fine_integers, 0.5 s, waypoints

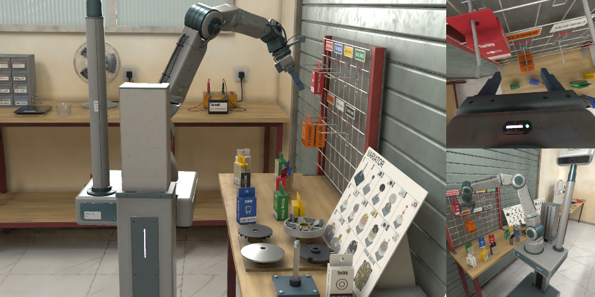R 357 -490 387, -1 -51 -86, -100 3 -1, 86. Base. Camera -1767 -249 674, 97 2 -24, 2 -100 1
35740,-49038,38674,18828,-19468,5275,8631,0,0,0

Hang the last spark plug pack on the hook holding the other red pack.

27048,-45780,29069,16302,-21394,4482,6899,2,-1,3
